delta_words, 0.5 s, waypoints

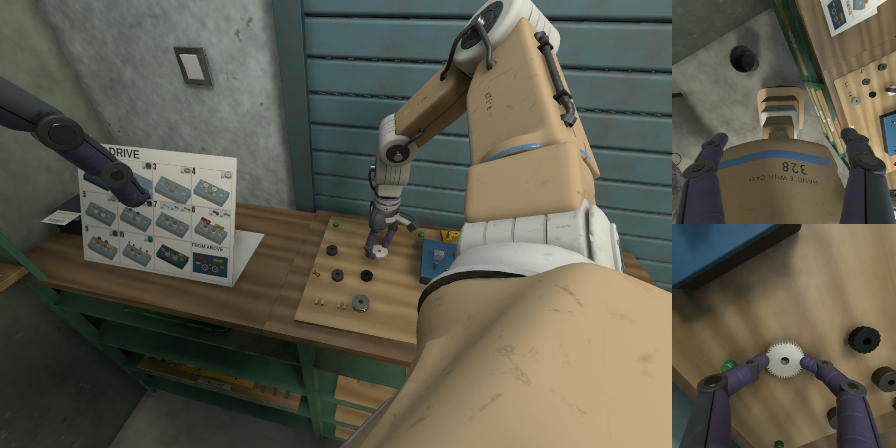R 114 515 505, 0 100 0, -70 0 -71, 34, tips 0 -25 146, 0 26 146. L -188 105 101, 0 100 0, 58 0 81, 126, tips 0 75 146, 0 -74 147. Base. Head -54 40. Camera 542, 0 65 76, 100 0 0

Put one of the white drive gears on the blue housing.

R right 134 up 79 near 31 cw 2 close 15t500510497i500483495 L right 0 B500500500 E500500
